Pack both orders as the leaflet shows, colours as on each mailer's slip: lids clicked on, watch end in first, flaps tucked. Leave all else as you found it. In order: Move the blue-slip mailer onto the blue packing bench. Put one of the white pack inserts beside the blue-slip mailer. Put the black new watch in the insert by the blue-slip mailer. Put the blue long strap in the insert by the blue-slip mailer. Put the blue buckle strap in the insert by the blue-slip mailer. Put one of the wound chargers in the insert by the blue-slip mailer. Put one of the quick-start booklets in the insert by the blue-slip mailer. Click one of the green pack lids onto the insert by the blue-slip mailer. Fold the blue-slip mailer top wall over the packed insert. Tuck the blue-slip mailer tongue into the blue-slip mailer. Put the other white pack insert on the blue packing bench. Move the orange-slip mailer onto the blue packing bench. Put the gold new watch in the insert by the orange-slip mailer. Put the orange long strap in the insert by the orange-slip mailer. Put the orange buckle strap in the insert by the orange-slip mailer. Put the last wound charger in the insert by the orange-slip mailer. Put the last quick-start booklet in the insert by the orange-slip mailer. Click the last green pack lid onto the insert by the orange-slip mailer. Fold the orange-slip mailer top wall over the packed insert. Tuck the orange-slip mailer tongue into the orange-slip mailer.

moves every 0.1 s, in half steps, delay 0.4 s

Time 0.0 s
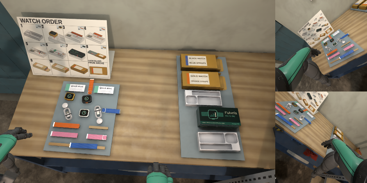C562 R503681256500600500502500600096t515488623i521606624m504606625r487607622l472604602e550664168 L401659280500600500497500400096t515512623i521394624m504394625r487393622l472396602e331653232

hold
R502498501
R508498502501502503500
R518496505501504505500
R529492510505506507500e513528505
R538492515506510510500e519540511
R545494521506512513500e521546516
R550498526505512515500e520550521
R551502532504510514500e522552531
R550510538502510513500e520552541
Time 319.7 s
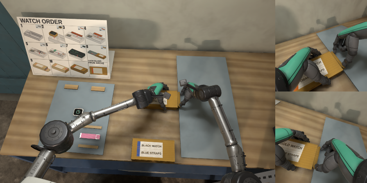C562 R545717354461591487524523594036t513511624i515581625m506543575r490540566l479539560e573674255 L525719356546588492483500401085t516509624i521408626m504409626r488410622l472405607e423668295

Rt506505500
Rt506505500
hold
R499508502503496499500
R501508503503492499500
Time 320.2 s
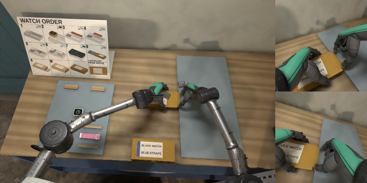C562 R545717354462592492528520594036t513512624i515581625m506543575r490540566l479539560e574673252 L524719356546588492483500401086t515509623i521408626m504409626r487410622l472405607e423668295

R502510501503490499500t505505501
R501510503504490500500
R499508502504496500500t503506500
R496508500505504499500t503506500
R494508499504508498500
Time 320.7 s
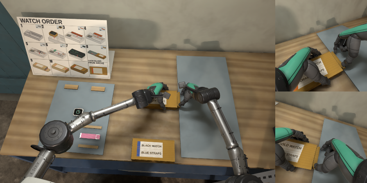C562 R545717354463592491525519595035t516512624i515581625m506543575r490540566l479539560e574673252 L524719356546588492484500401086t515509623i521408626m504409626r487410622l472405607e423669295

R494508499503508499500
R496510500503506499500i500500501
hold
Lt498459501l500502501
Ri500499500
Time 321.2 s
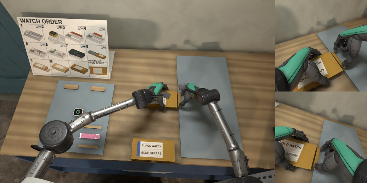C562 R545717354464593494525516596034t515513625i515581625m506543575r490540566l479539560e575673251 L524719356546588492484500401085t514509623i521408626m504409626r487410622l472405607e423668295

hold
Rt504503499
Lt500460501l499501501
R496504500503502499500
R496502500504504498500t503502500
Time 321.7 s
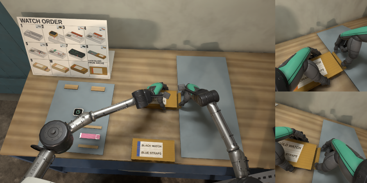C562 R545717354464593496527515595033t515515625i515581626m506543575r490540566l479539560e575673250 L524719356546588492484500401085t514508624i521408626m504408626r487409622l472404607e423668295

R496502500505504499500i501498499
R495502501t502500500
R495502501503500499500
R493502500
R493502500501496498500t501500501i500500501 Lt501460501
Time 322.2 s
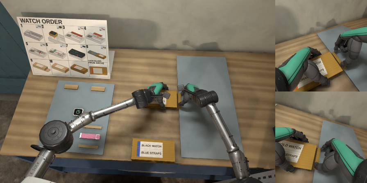C562 R545717354465593498529513595032t516515624i515581626m506543575r490540566l479539560e576673250 L524719356546588492484500401085t514508624i521408626m504408626r487409622l472403606e423668295

R495504501500494500500
R495506501499492502500t501499501
R495506501499490502500i501501500
Rt500498500
Rt499498500
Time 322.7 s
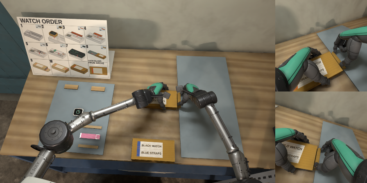C562 R544716354465594500528511595032t516515624i515579625m506543575r490540566l479539560e576673249 L524719356546588492484500401085t514508624i521408626m504408626r487409622l472404606e423668295

Rt498498500i502501501
hold
R496508500500498500500t497497500
R494508499503496499500t497497500
R495510497505496499500t497497500i502501500
